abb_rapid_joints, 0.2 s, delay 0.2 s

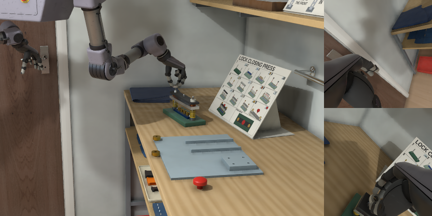R joints 13 -3 90 -27 -72 37, 543 -318 140, 1 -4 -100, 81 -59 3, 17, tips 15 31 124, 22 63 125, 5 62 125, -12 43 56, -28 40 51. L joints -34 33 137 11 -63 26, 320 340 175, 0 0 -100, -100 0 0, 96, tips 15 12 123, 26 -105 124, 5 -106 125, -16 -106 122, -40 -102 103. Torso joints 605. Base. Camera -1264 -1224 589, 85 46 -27, 48 -88 1
T_ROB_R: MoveAbsJ [12.7,-2.9,90.1,-26.7,-71.8,37.2], vmax, fine, tool0;
T_ROB_R: g_MoveTo 16.7;
T_ROB_R: Set_thumb [15.0,30.8,124.1];
T_ROB_R: Set_index [21.9,62.7,125.1];
T_ROB_R: Set_middle [5.0,62.2,124.9];
T_ROB_R: Set_ring [-11.7,42.6,56.2];
T_ROB_R: Set_little [-27.7,39.9,51.3];
T_ROB_L: MoveAbsJ [-33.9,32.8,136.8,11.4,-63.5,26.2], vmax, fine, tool0;
T_ROB_L: g_MoveTo 96.0;
T_ROB_L: Set_thumb [15.0,12.0,123.1];
T_ROB_L: Set_index [25.9,-105.4,124.4];
T_ROB_L: Set_middle [5.0,-106.2,125.3];
T_ROB_L: Set_ring [-16.1,-106.4,121.7];
T_ROB_L: Set_little [-39.7,-102.0,103.2];
Set_torso [604.9];
Set_base [0.0,0.0,0.0];

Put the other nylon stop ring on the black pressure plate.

T_ROB_R: MoveAbsJ [11.9,-2.8,87.5,-27.2,-68.8,38.7], vmax, fine, tool0;
T_ROB_R: g_MoveTo 1.7;
T_ROB_R: Set_thumb [16.1,40.9,121.6];
T_ROB_R: Set_index [21.9,56.8,123.4];
T_ROB_R: Set_middle [5.0,57.5,123.2];
T_ROB_R: Set_ring [-11.6,42.2,56.5];
T_ROB_R: Set_little [-27.5,40.0,51.2];
Set_base [-0.1,-0.1,0.0];
